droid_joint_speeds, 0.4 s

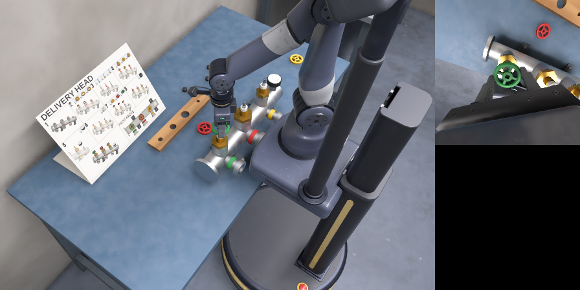R joints -37 11 120 0 50 -4, 279 162 1032, -1 -1 -100, 65 -76 0, 56. Torso joints 578. Base. Camera -166 812 2026, 33 -48 -81, -81 -59 2

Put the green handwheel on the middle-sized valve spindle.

[0.00, 0.06, 0.03, 0.00, -0.09, 0.00, 0.58, 0.000, 0.000, 0.000, 0.000]
